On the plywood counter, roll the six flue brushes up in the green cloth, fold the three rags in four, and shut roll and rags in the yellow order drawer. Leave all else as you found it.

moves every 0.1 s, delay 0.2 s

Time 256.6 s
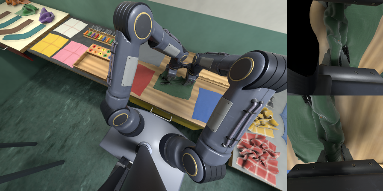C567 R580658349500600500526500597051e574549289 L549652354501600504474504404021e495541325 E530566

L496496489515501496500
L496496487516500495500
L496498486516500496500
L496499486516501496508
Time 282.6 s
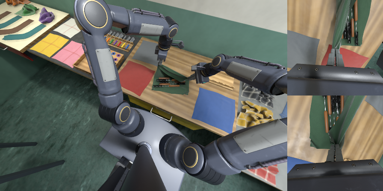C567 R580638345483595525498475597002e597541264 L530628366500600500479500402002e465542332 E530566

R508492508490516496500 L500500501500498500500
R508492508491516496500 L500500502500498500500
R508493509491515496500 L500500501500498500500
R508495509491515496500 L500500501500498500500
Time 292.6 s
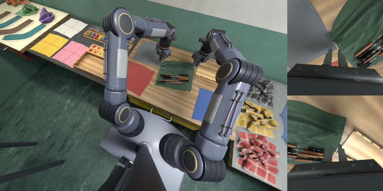C567 R597645375500600500596500528016e582566300 L535646388500600500549500413016e478555344 E530566

R498497487500483500500 L492497486500520500500
R497497487500484500500e500490493 L492497485500520500500e487497498
R497497487500484500500 L492497486500519500500
R497497487500484500500 L492497486500519500500
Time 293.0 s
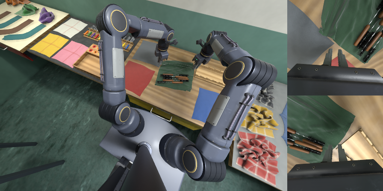C567 R596644370500600500587500550016e583561296 L532645383500600500522500402016e473552342 E530566

R498498487500483500500 L493497486500520500500
R498498487500484500500 L493498486500519500500
R497498487500484500500 L494498486500520500500
R497498488500484500500 L493498486500519500500
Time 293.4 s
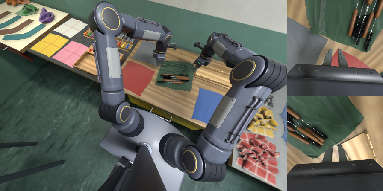C567 R595643365500600500572500569016e585556292 L529645377500600500494500400016e469550341 E530566

R497498487500483500500 L493499486500520500500
R497499487500483500500 L494499486500520500500
R496499487500483500500 L494500485500519500500
R496499485500482500500 L494500485500519500500
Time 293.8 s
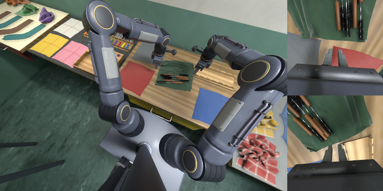C567 R594643360500600500554499584016e586553288 L526644372500600500466500406016e465548339 E530566

R495499484500481500500 L494501485500520500500
R495500484500482500500 L495501485500519500500
R495501484500482500500 L494502485500519500500
R495501483500481500500 L495502484500520500500
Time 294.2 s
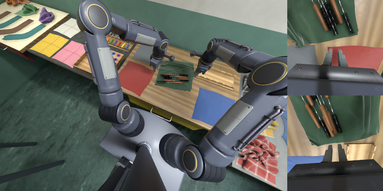C567 R592643354500600500529500596016e588549283 L524645366500600500441500419016e462547337 E530566

R495501483500481500500 L495503484500520500500
R495501484500481500500 L496503485500519500500
R495501484499481500500 L496503485500519500500
R494501484500481500500 L495503484500519500500
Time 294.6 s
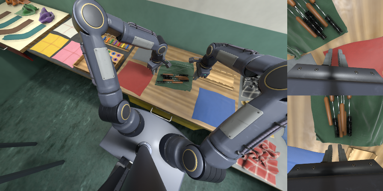C567 R590644348500600500502500600016e591546279 L522646360500600501420500440016e459546336 E530566

R494502484500482500500 L495503484500519500500e493502501
R495502484500482500500 L496504485500520500500
R496502485500481500500 L496505486500520500500
R496503487500482500500 L497505488500518500500
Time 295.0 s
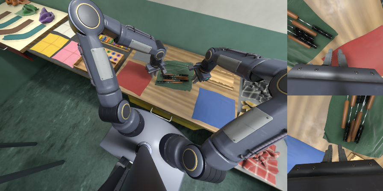C567 R588645341500600500475500597016e593544274 L520648353500600500406500465016e457546335 E530566

R495504488500484500500 L497507490500516500500
R495507489500487500500 L499514492500511500500
R495508491500491501500 L500519493500506500500
R497508493500495501500 L500517496
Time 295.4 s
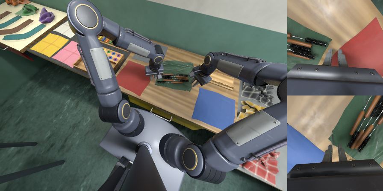C567 R587647337500600500453500588016e595544272 L519652349500600500401500487016e456548337 E530566

R498505496500497500500 L500511498500501500500
hold
R499500499 L500501499
hold
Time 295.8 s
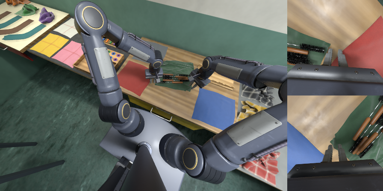C567 R585649335500600500448500585016e595544272 L519657348500600500401500490016e458550340 E530566

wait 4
R500499500
hold
hold
hold
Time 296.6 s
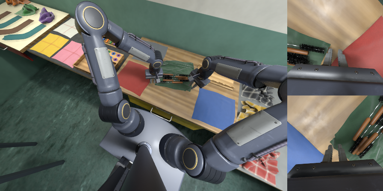C567 R585649335500600500448500585016e595544272 L519658348500600500401500489016e458550340 E530566

L500499499500500500512
hold
hold
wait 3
L501500499
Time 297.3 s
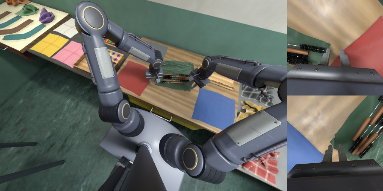C567 R585649335500600500448500585016e595544272 L519657348500600500401500489028e458550340 E530566

L503500499
L506499500
L508499499
L510499499
L511499499
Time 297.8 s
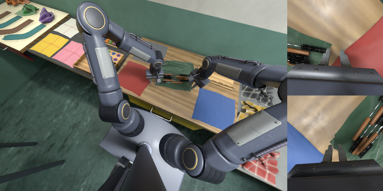C567 R585649335500600500448500585016e595544272 L521657349500600500401500489028e460551341 E530566

L511499499
L511499499
L510499500
L508499499
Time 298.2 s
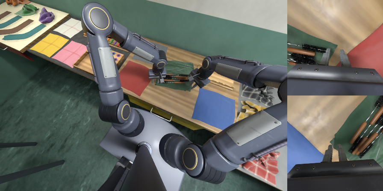C567 R585649335500600500448500585016e595544272 L526657348500600500401500489028e463552342 E530566

L504499499
hold
hold
hold
